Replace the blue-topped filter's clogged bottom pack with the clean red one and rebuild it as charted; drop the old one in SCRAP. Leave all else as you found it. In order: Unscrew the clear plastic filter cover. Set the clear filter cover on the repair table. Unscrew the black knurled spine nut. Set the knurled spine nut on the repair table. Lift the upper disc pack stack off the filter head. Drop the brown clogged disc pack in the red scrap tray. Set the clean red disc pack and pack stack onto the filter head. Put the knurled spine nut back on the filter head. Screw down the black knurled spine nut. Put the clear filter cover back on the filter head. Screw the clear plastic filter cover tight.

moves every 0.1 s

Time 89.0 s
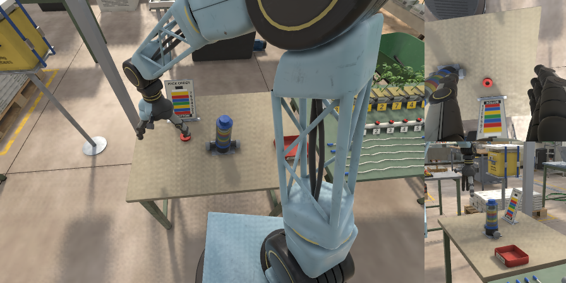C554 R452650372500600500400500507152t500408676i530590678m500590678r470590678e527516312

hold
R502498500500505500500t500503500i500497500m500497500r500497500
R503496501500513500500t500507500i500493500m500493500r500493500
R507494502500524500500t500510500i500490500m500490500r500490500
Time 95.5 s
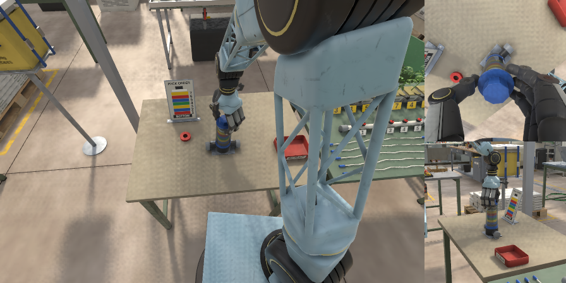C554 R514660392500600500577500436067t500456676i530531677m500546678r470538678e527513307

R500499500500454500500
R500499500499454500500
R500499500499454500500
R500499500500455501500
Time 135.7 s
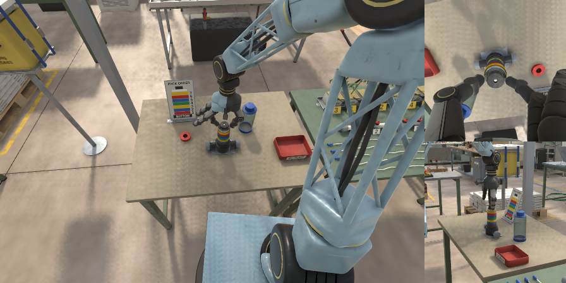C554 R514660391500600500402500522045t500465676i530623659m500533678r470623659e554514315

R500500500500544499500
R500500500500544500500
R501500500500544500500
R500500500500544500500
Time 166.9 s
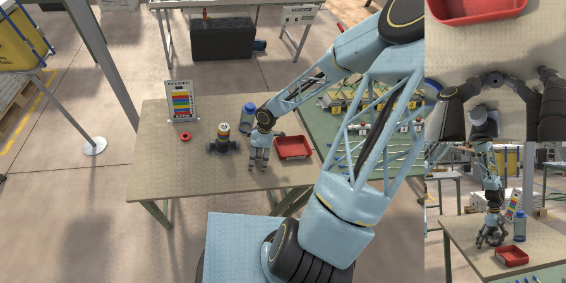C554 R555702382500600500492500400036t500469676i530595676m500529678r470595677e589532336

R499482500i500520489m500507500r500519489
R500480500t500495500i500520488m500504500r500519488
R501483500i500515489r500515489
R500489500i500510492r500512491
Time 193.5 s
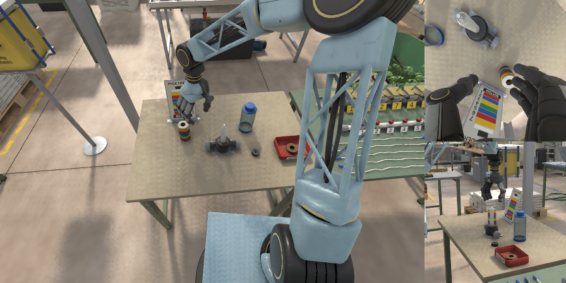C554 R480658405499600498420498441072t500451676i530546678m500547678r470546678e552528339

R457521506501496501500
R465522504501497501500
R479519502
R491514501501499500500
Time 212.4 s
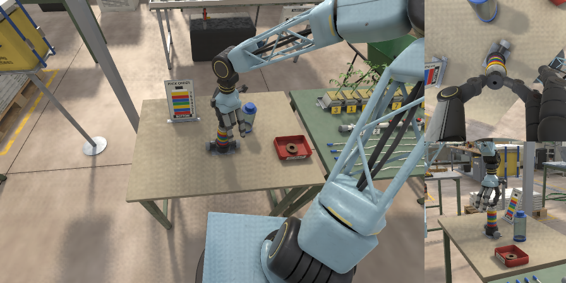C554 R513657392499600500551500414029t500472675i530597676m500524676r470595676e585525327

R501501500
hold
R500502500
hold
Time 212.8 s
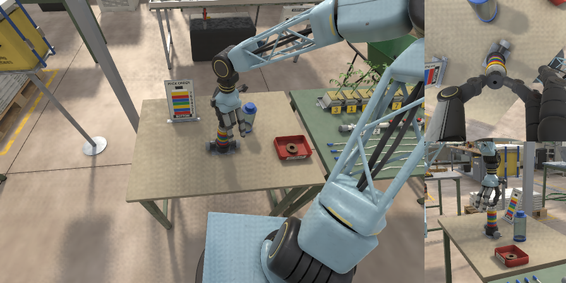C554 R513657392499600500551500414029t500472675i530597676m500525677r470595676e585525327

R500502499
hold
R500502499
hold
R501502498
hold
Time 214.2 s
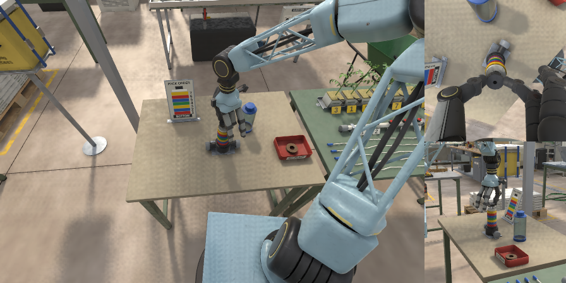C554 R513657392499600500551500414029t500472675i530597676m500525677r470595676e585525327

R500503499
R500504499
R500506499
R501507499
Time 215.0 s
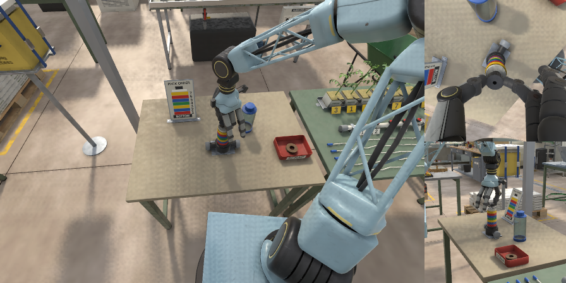C554 R513658392499600500551500414029t500472675i530597676m500524676r470595676e585525327

R501501502
R500501501
R499502500
R498502499
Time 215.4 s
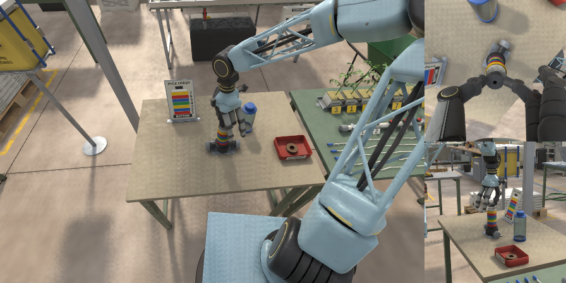C554 R513657392500600500551500414029t500472675i530597676m500525677r470595676e585525327

R498502498
R499502498
R500502497
R501502497
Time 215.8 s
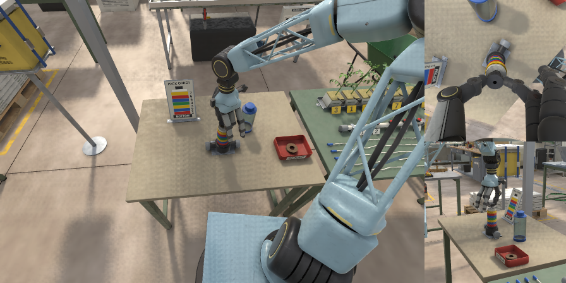C554 R513657391499600500551500414029t500472675i530597676m500524677r470595676e585524326

R502502498
R502502499
R503502499
R503502500
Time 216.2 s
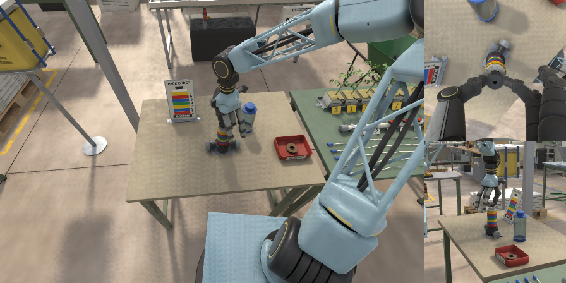C554 R513657391499600500551500414029t500472675i530597676m500524677r470595676e585524326

R503502501
R502502502
R501502502
R499501502
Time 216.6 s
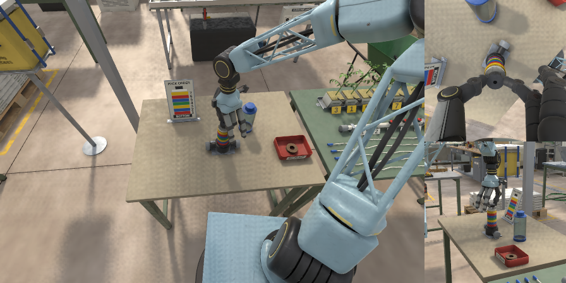C554 R514658391499600500551500414029t500472675i530597676m500525677r470595676e586525326

R498500501
R498500500
R498501499
R499502499
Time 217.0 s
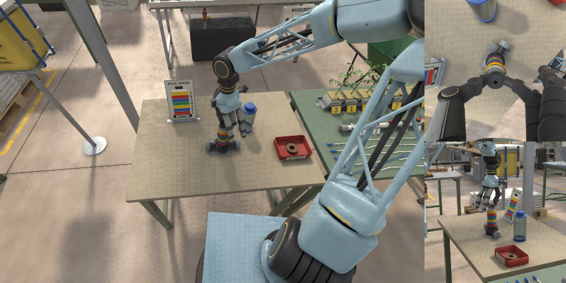C554 R514658391500600500551500414029t500473675i530597676m500526678r470595676e585525327

R499503500
R499503500
R499503500
Rt500511496i500499500m500478492
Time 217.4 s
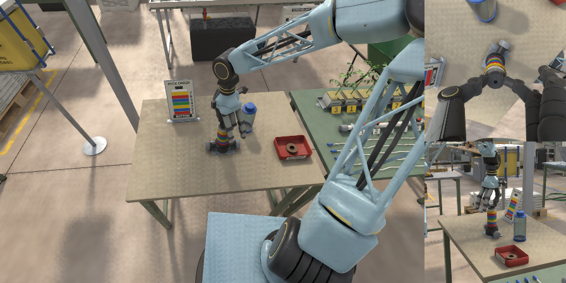C554 R514659391500600500551500414029t500473675i530597676m500526678r470595676e585525327

hold
hold
R499500499501521500500t500511497i500498501
R499500499501541500500
R498500499500548500500
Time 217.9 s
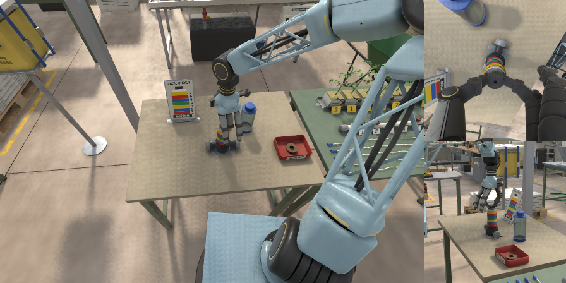C554 R514659391500600500523500403029t500472675i530595676m500525677r470595676e580522325

R498500500500549500500
R498500500500549500500
R498501499500549500500
R498500500500548500500
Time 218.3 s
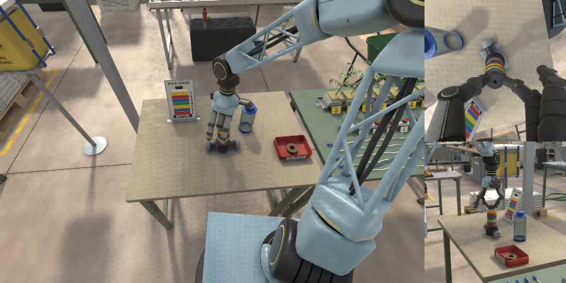C554 R514659391500600500451500413029t500472676i530594677m500525677r470595676e570518320

R498500500500547500500
R498501500500547500500
R498500500500547500500
R498500501500546500500
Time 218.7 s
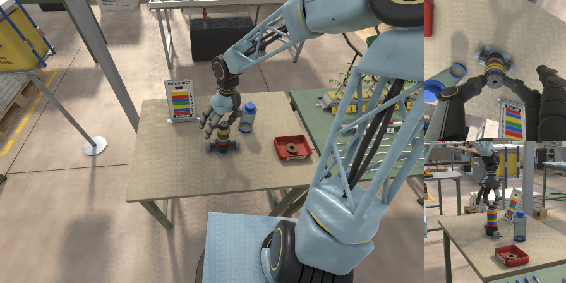C554 R513659391500600500406500466029t500471676i530594677m500524677r470595676e562515317

R499501501500546500500
R499500501500546500500
R499500501500546500500
R499501501500545500500
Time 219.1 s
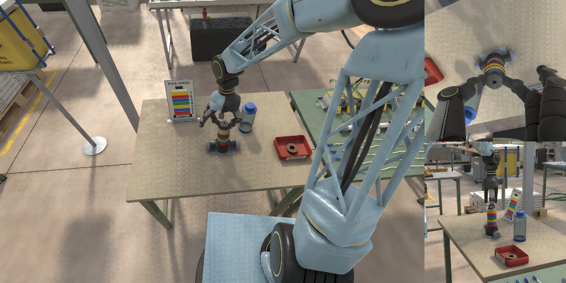C554 R513659391500600500406500535029t500471676i530594677m500524677r470595676e555514315

R499500501500545500500
R499500501500544500500
R500500501501544500500
R500500501501544500500
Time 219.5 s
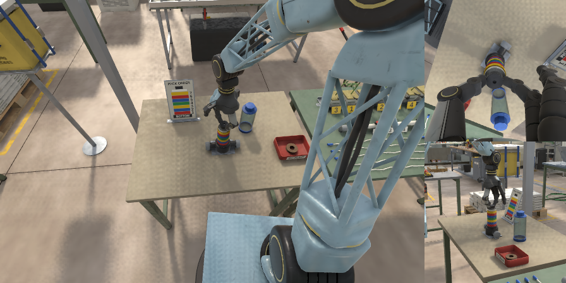C554 R513660391500600500449500586029t500471676i530594677m500524677r470595676e550513314

R500501501500544500500
R500501501500544500500
R500500501500544500500
R500500501501544500500
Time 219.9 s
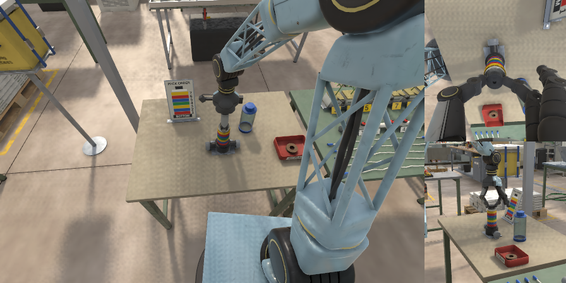C554 R513660392500600500514500599029t500471676i530594677m500524677r470595676e545513312

R500501501501544500500
R500500501500545500500
R501500501500545500500
R501501501501544500500
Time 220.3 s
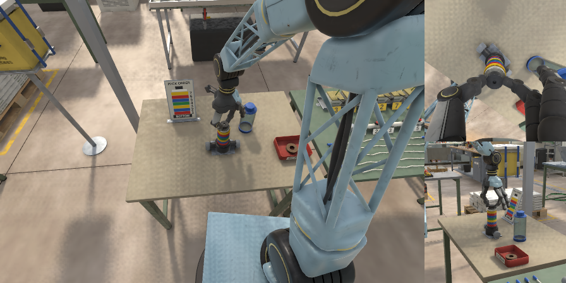C554 R514660392500600500574501568029t500471676i530594677m500524677r470595676e541513311

R500500501501544500500
R501500501500544500500
R501500501500544500500
R501500501500544499500
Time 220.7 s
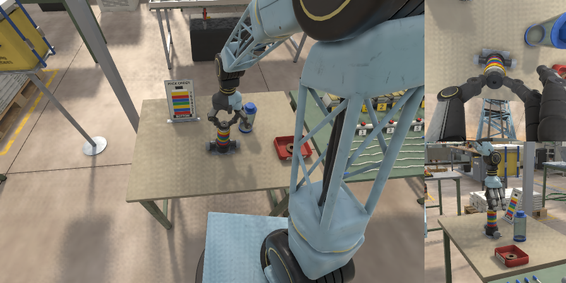C554 R514660392499600500600501507029t500471676i530594677m500524677r470595676e537512309

R501500501500544499500e493501498
R501500500500544500500
R501500500501544500500
R501501500500542499500
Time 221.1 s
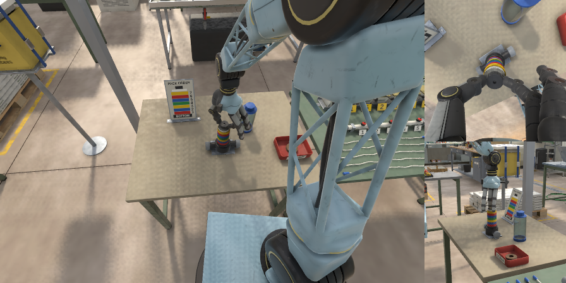C554 R514660391499600500582501443029t500471676i530594677m500524677r470595676e533512308

R501500501500528500500
R501500501500510500500
hold
hold
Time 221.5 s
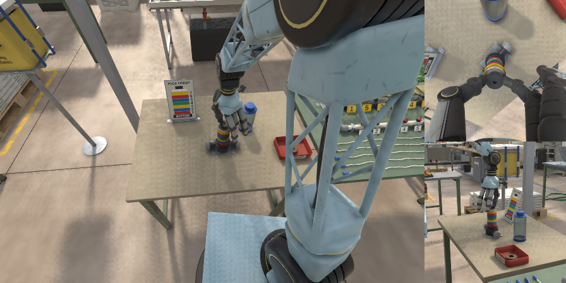C554 R514660391499600500566500424029t500471676i530594677m500524677r470595676e532512308

Rt500507498m500488496
Rt500501500m500499500
Rt500499500m500501500
hold
Rt500499500
R500501500500496500500t500499500m500500499
R500500500500481500500t500495500m500504500
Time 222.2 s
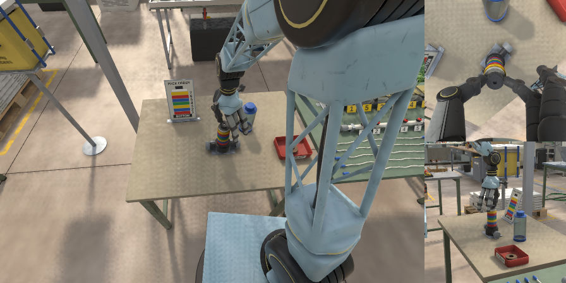C554 R514660391499600500570500429034t500469676i530594677m500527677r470595676e532513308

R500500500500464500500t500494500i500515492m500507500r500514493
R500500500500456500500t500496500i500520488r500517491
R500500500500455500500i500521487m500503501r500517490
R500500500500456500500i500516489r500516489
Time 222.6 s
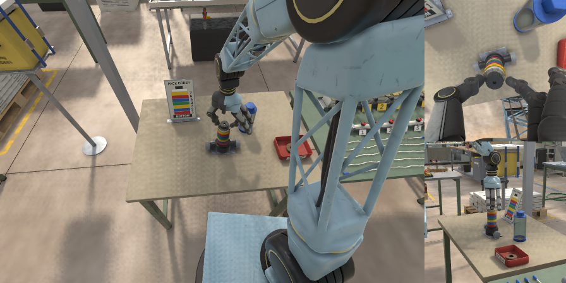C554 R514660391500600500599500486045t500465676i530615665m500533678r470612667e536512309

R500499500500456500500i500511491r500513490
R500499500500456500500i500507494r500510492
R500500499500456500500
R500500499500455500500i500505496
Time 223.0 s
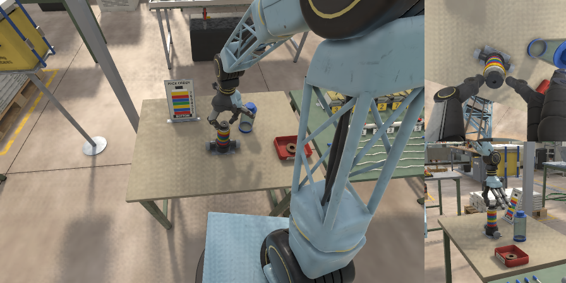C554 R514660391500600500586500552044t500465676i530621661m500533679r470623658e539512310

R499500500500455500500r500502499
R499499500499456500500
R500500500499456500500i500501499
R500500500500456501500
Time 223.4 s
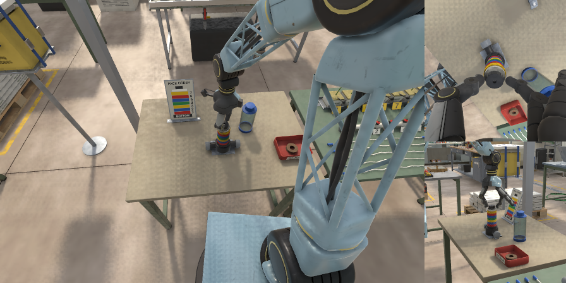C554 R514659391500600500534500594044t500465676i530625657m500533679r470625657e543512311

R500500500500456501500
R500500500500456500500
R500500500500456500500
R500500499500455500500
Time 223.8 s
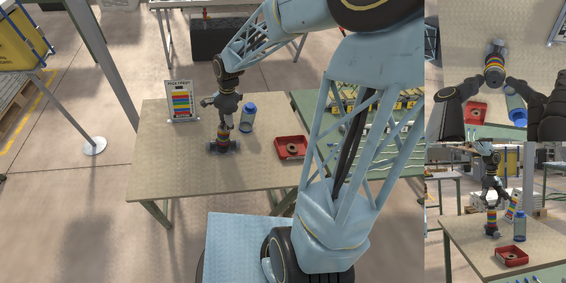C554 R514659391500600500467499594044t500465676i530624657m500533679r470625657e548513312

R501499500500455500500
R500499500500456500500e514502506
R500500500499456500500
R501500500499456500500
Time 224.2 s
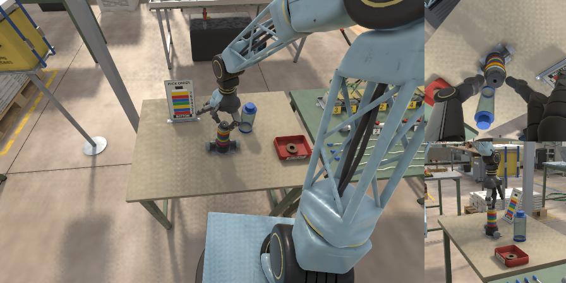C554 R513659391500600500414500552044t500465676i530624657m500533679r470625657e553513315

R500500500500456500500
R500500500500456500500
R500500500500456500500
R500500500500456501500
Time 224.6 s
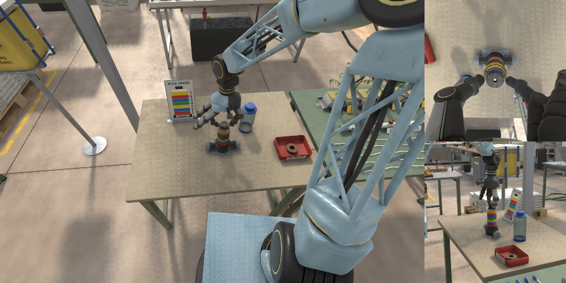C554 R513659391500600500401500486044t500465676i530624657m500533679r470625657e559515316

R500500500500455500500
R500500500500454500500
R499500500500454500500
R500499500500454500500
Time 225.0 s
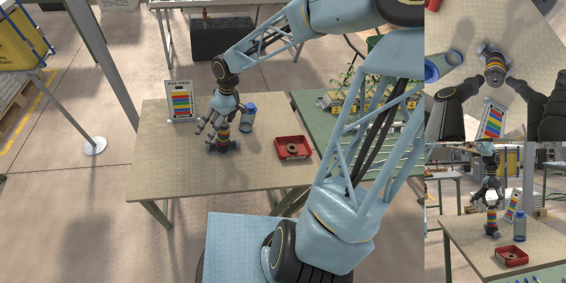C554 R513659391500600500433500425044t500465676i530624657m500533679r470625657e566516319

R500499500500461500500
R500500500500479500500
hold
hold
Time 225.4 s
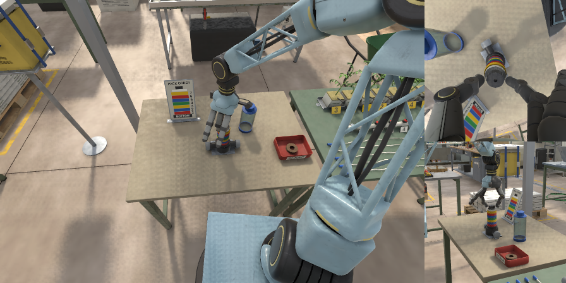C554 R513659391500600501456500410044t500465676i530624657m500533679r470625657e570518320

hold
Rt500504500m500496500
R500500500499500500500t500507500m500493500
Rt500510500m500490500
Rt500511500
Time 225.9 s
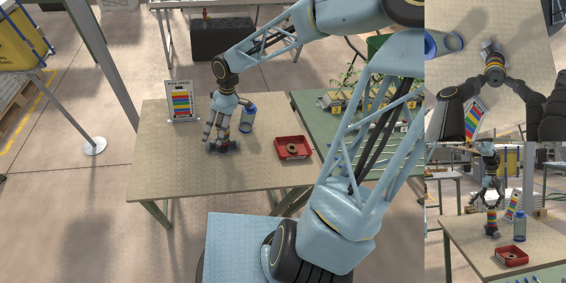C554 R513659391500600500456500410035t500470676i530624657m500528679r470625657e570518321

Rt500502499m500495498
Rt500505497i500496503m500488495r500496503
Rt500510496i500493506m500481493r500493506
R500500500500503500500t500513495i500493506m500478492r500493506
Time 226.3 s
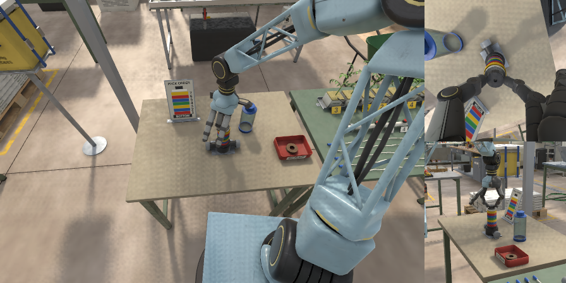C554 R513659391500600500456500410032t500471676i530621660m500526678r470621660e570518321

R501500500500520500500i500492506m500479493r500492506
R501500500500538500500t500514496i500492506m500479493r500492506
R500499500500546500500i500492506r500492506
R500499499500547500500i500492505r500492505
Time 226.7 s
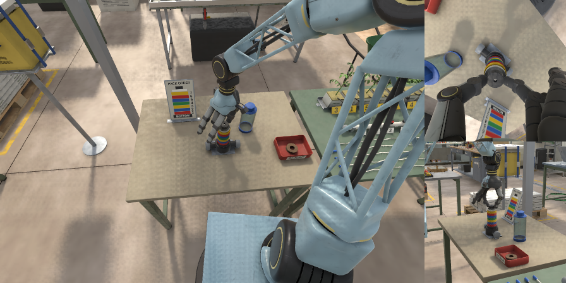C554 R513659391499600499420499440031t500471676i530612667m500526678r470612667e565516319

R500499499500546499500i500492505r500492505
R500500499500545499500i500493504r500492505
R500500499500545500500i500493504r500492505
R500499499500545500500
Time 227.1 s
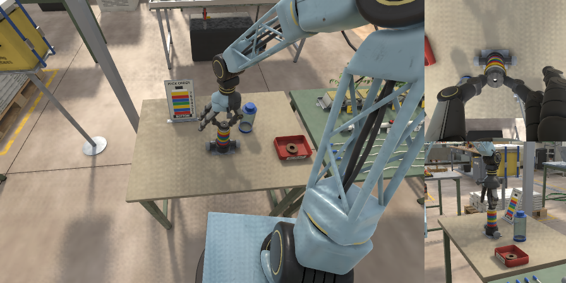C554 R514659391499600500400499506031t500471676i530603673m500526678r470603673e558514316

R500500499500544499500
R500500499500544499500i500497501r500499500
R499500499500545500500
R499500499500545500500i500497501
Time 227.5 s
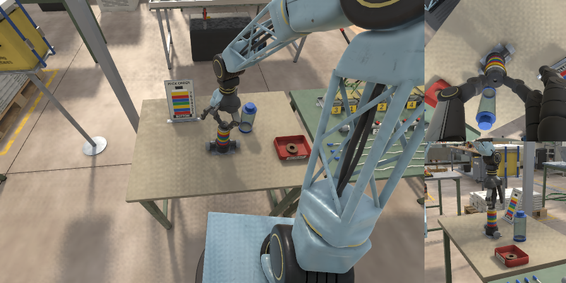C554 R514660391500600500426500568031t500471676i530598675m500526678r470599675e552513314

R499500499500544500500i500496501r500498501
R499500499500544499500
R499500500500544499500
R499500500500544500500
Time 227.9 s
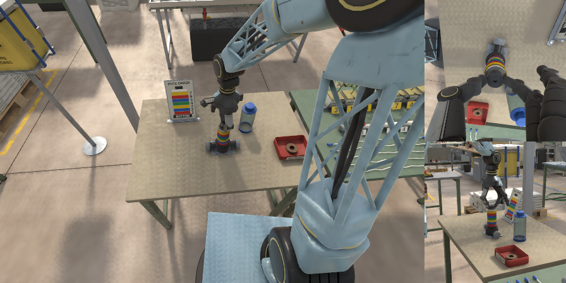C554 R514660391500600499485500599031t500471676i530594676m500526678r470597676e547513313

R499500500501545500500
R499500500500545500500
R498500501500544500500
R499500501500544500500e493500498
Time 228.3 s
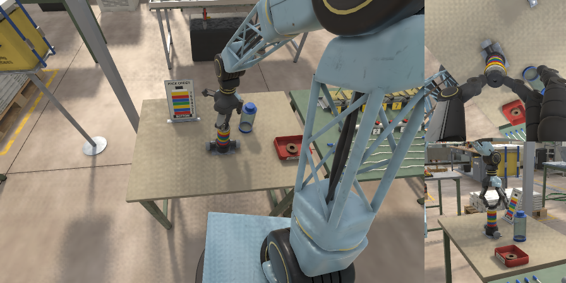C554 R514660391499600500551501586031t500471676i530594676m500526678r470597676e542512311

R499500501500545499500
R499500501500545499500
R499500501501544500500
R499500501501544500500
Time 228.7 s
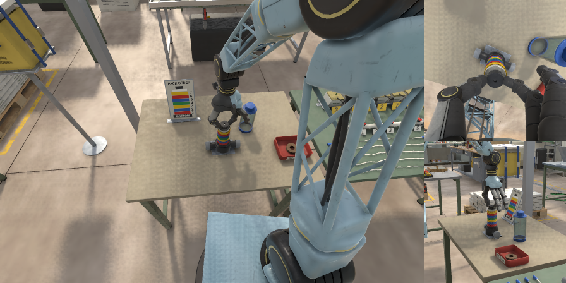C554 R514660391500600500594500534031t500471676i530594676m500526678r470597676e539512310

R499500502500545500500
R500500502500545500500
R500500502500544500500
R500500502500544499500
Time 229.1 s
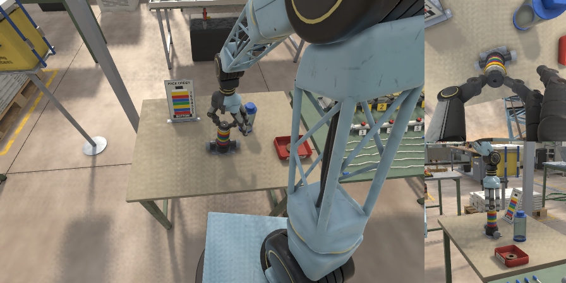C554 R514660391499600499594500467031t500471676i530594676m500526678r470597676e535512309

R501500502500545499500
R501500502501538500500
R501500501501520500500
hold
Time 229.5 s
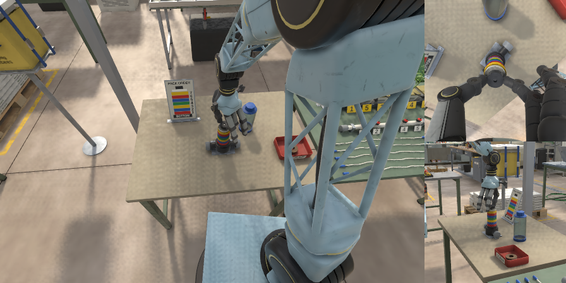C554 R513660391499600500566500425031t500471676i530594676m500526678r470597676e531513307

hold
Rt500512496m500482494r500499500
Rt500505499m500492498
Rt500499500m500500501r500501500
Rm500501500r500501500
Rt500499500
R501501501500496500500m500501499
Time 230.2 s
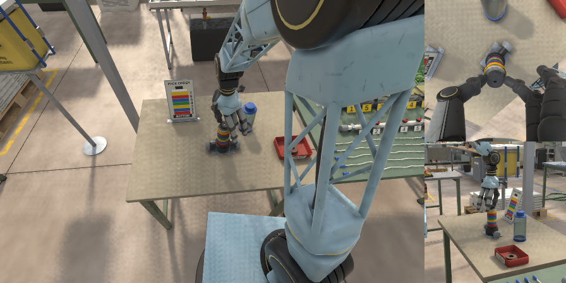C554 R514660391500600500565500424035t500469676i530594676m500528679r470597676e531513307

R501500501500480500500t500498500i500504498m500502500r500503498
R500500501500464500500t500495500i500510495m500505500r500509495
R500500500500457500500t500494499i500516492r500516491
R500500499500455500500t500497500i500521488r500516490
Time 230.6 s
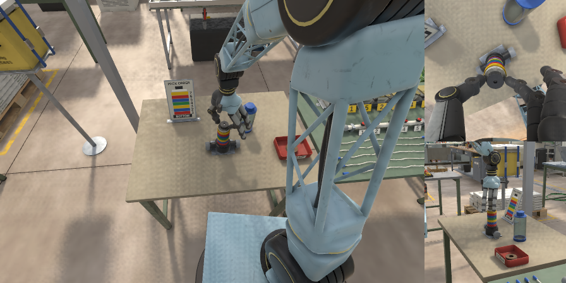C554 R514660391500600500592500461043t500466676i530603672m500532679r470606671e534512308

R500500499500455500500i500515490m500501500r500513491
R500500500499456500500t500501500i500513490
R500500500499456500500i500508493r500506495
R500500500500455501500i500506495r500505496
